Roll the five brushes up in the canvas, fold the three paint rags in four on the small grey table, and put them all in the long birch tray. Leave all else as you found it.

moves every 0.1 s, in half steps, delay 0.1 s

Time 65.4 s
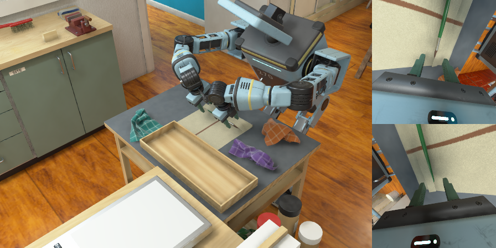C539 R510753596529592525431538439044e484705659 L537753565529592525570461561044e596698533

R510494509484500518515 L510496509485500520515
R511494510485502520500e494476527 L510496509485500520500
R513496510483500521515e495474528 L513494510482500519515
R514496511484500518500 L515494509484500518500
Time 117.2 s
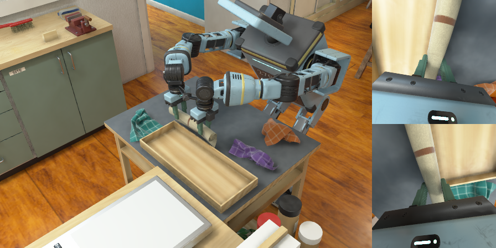C539 R481744569505600495425500434034e493698647 L506744540496600505575500566031e584696543

hold
hold
R504504500 L502504506
R511506504 L506508508
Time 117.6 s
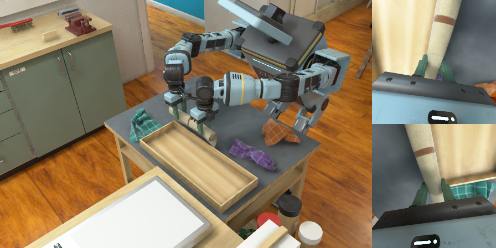C539 R481744569505600495425500434034e493698647 L506745540496600505575500566031e584696543

R514510507 L510510513
R517510510 L513510514
R518512512 L515512515
R517512510 L515512515
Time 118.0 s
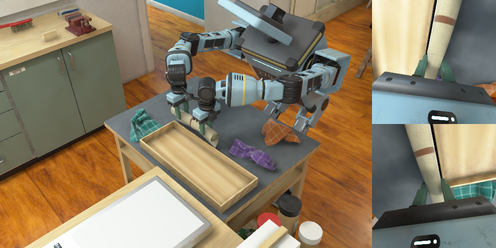C539 R483746571504600495425500434034e491698650 L508746542496600504575500566031e587696541

R516512511501500497500 L513512514504500498500
R516512511 L513512514
R515514509503500497500 L513514514505500496500
R515514509504500494500 L513514514505500496500
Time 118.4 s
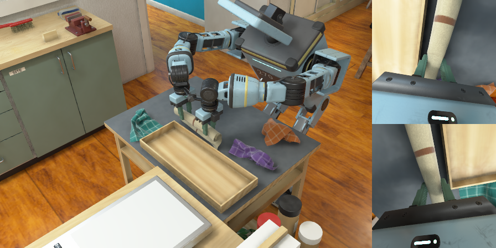C539 R486749574506600496425502434034e489699653 L511749545497600506575499566031e589697538

R515514509504500494500 L513514514507502495500
R515514509504500494500 L512514512507502495500
R514516507504500494500 L512516512506500493500
R514518507505500491500e500506500 L509518511506500493500
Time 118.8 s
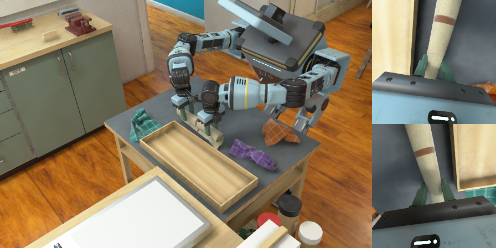C539 R489752576510600500425507434034e488701653 L514752547501600510575493566032e590698537

R512520508505500491500 L509520511508502492500
R511520506506500493500 L508520509508502492500
R511522506506500493500 L508522509508500492500
R511518504506500493500 L508518509506500493500
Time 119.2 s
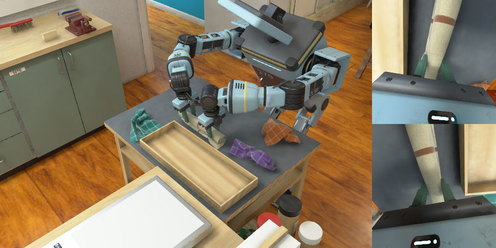C539 R491756578516599505426515435034e488703652 L516757549507599515574485565031e589702537

R508516503504500494500 L506514508507500495500
R508514503504500494500 L503514507505500496500
R505512502 L503512507505502496500
R505510502503500497500 L503510507505502496500
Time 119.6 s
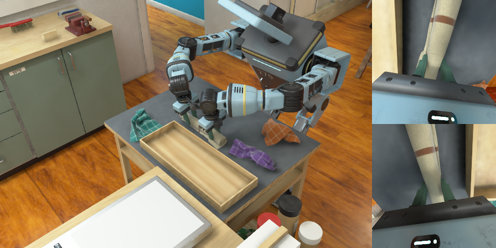C539 R492759579519598508426520435034e488705652 L517759550510598518573480565031e588703537

R504510500503500497500 L502508506
R504508500 L502508504504500498500
R504506498501500497500
R502502499
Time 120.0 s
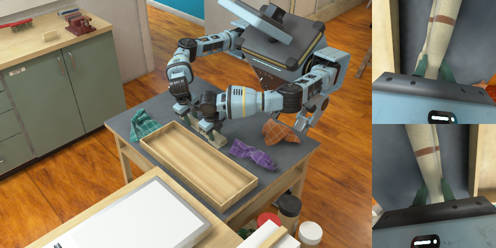C539 R493760579521597510427522436034e489707651 L518761550512597520573478565031e588705538

hold
L500500504500502500500
hold
hold
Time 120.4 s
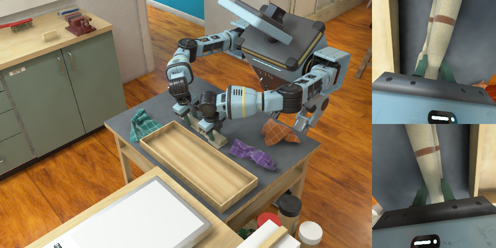C539 R493761579522597510427523436034e489707651 L518761550512597520573478565031e587705538

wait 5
R503500497498500501508 L499500503501500502510
R503500497496500502510 L499500503499500503509
R502500499497500503506 L500500500499502503500
R498500501497502503504 L501500497497502503508
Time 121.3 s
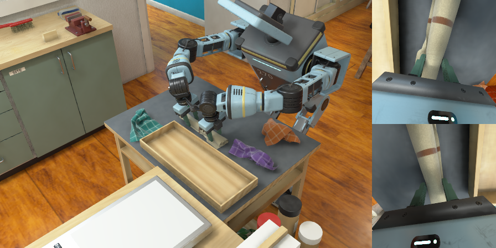C539 R493760579521597509427522435044e489707651 L517761551511597519573479565040e588705538

R497500499497502503500 L499500498497500503500
R500500500495500504509 L500500500497500503510
R500500500495500504500 L500500500497500503500
R497496499497500503500 L499498498495500504500
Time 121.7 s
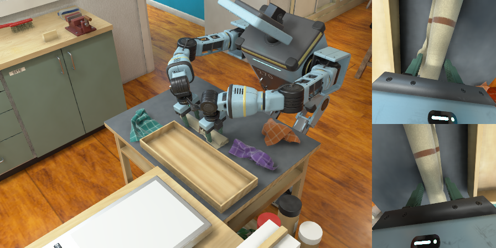C539 R493761579518598507426518435056e488706652 L517761550509598517574482565056e589704537

R497488499497500503500 L499490498495500504500
R499480498495500504500 L499482498498500505500
R500472500496500506500e499478507 L497474499498500505500
R500468500498500505503e502476506 L497470499495500504500
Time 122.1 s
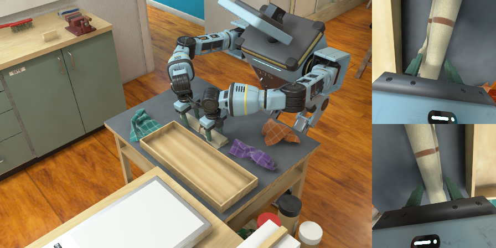C539 R492757579515599503425513435056e487703654 L517758550505599514575486565056e591702536

R500466500497500503500e502478504 L500468500495500504500
R499466498497500503500e502480506 L500466500495500504500
R497470499495500504500e501480506 L500468500497500503500
R497474499495500504497e500484509 L502468499497500503500
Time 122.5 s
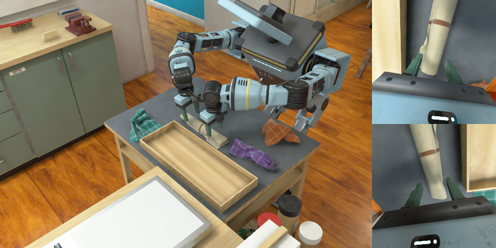C539 R492751579512599501425510435059e487700655 L517752550503599511575491565056e592699536

R491484500496500506500 L512470502497500503500
R482494499495500509500 L524476505496500502497
R473496499494500511500 L534474507496500500500
R470496500494500511496 L541474508496500500500e535474485
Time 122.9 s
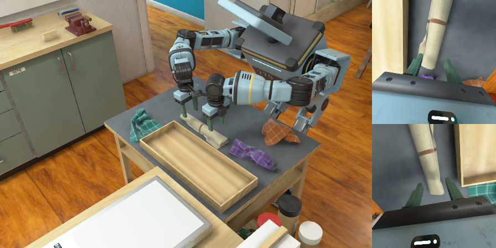C539 R490747578507600498425504434056e487697657 L519746551500600509575494566053e595695534

R463496501494500511500 L549472512496500500500e539474483
R459496501494500511500 L555474511496500500496e544478481
R456496499493500514500 L558474512e547478482
R456498499493500514495 L560474513497500499500
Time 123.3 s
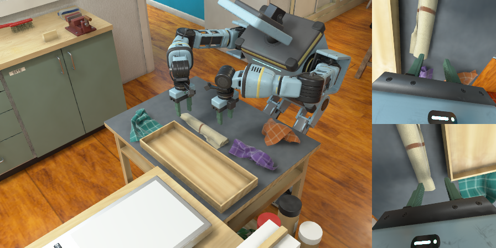C539 R483746578499600493425495434052e486696659 L530740553500600505575497566049e603689531

R456498499492500512500 L563474514497500499500
R454498500494500511500 L563474514497500499496
R456498499494500511500 L560478513497500499500
R458498499494500511496 L556480513497500499500
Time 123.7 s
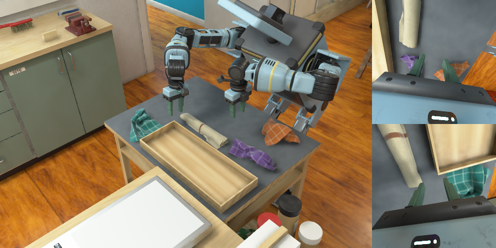C539 R473746578490599488426484435047e485696662 L543734557500600503575498566045e614685527

R461498500494500511500 L551480513497500499500
R465498500495502509500 L546482510498500501495
R474498500496502506500 L536486508498500501500e530486498
R480498500496500506500 L528490505
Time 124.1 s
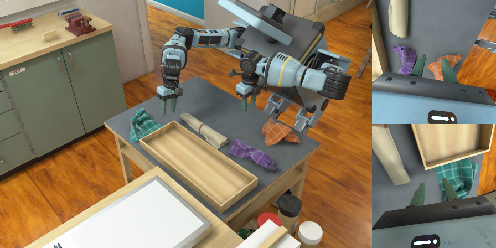C539 R464745578482597484427476436043e484697663 L554730559500600501575500566040e623683525

R489498500 L517494504499500498500
R496500500499500503497
hold
hold
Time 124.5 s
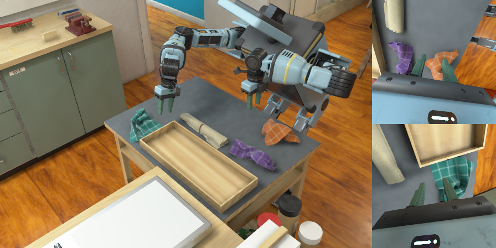C539 R462745578479596482428472437040e484697664 L558729560500600500575500566040e626682525

hold
hold
R500500500499506498500e503490497
R500502500498512496500e502494495
R499502498498516496500
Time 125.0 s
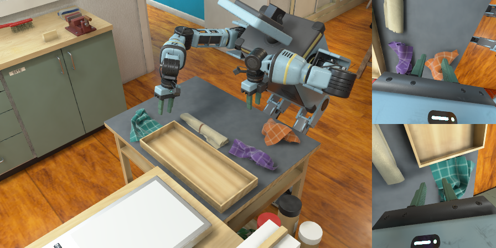C539 R461745578479596482425473439040e484696664 L558729560500600500575500566040e626681525

R499506498498520496500
R499504498498524496500
R497504499498526494497
R497504497498528494500
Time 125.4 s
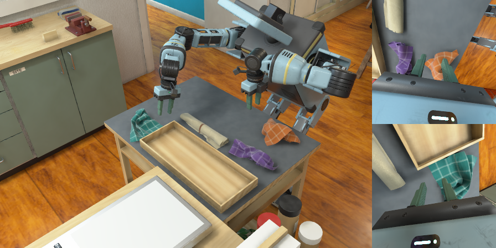C539 R461746577479596484417474450040e484696663 L558729560500600500575500566040e626681525

R497504497498530494500
R498504496498532494500
R499504498497534493500
R497504497497536493500e507496486
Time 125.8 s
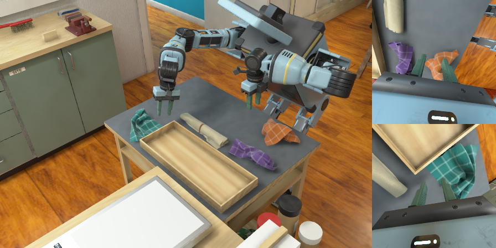C539 R461747577480597486407477471037e485697660 L558729560500600500575500566040e626681525

R497504497497538493500
R497504497497538493500
R498506496497538493497
R497506497497538493500
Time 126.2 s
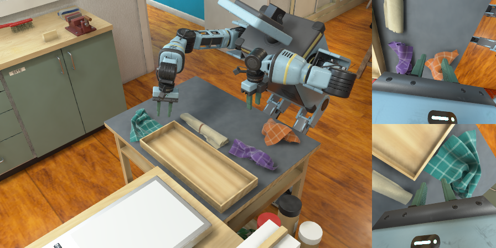C539 R460748576483598490401483502037e487698657 L558729560500600500575500566040e626681525

R497506497497538493500
R498508496497538493500
R498508496498536494500
R497506497498536494500
